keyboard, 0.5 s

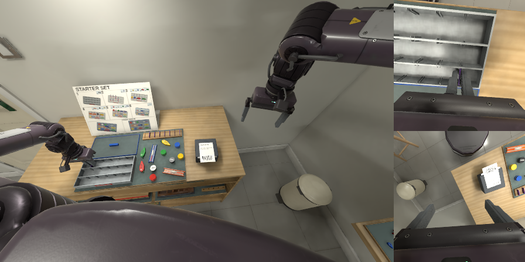R 229 365 324, 0 100 0, -97 0 23, 110. L -553 674 292, 0 100 0, -99 0 -11, 7. Base. Camera 1553, 0 80 60, 100 0 0

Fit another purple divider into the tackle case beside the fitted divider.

L> d1 r10 z9
